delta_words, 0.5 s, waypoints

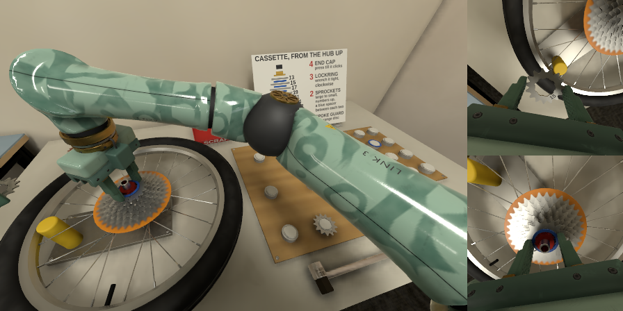R -228 299 225, -1 100 -1, 26 1 96, 43. L -420 248 178, -1 100 0, 81 1 -59, 63. Base. Head -14 43. Camera 443, 0 68 73, 100 0 0

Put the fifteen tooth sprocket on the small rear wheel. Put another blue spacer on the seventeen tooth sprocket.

R up 8 tipaway 0 open 11 L right 0 close 8 B500500500
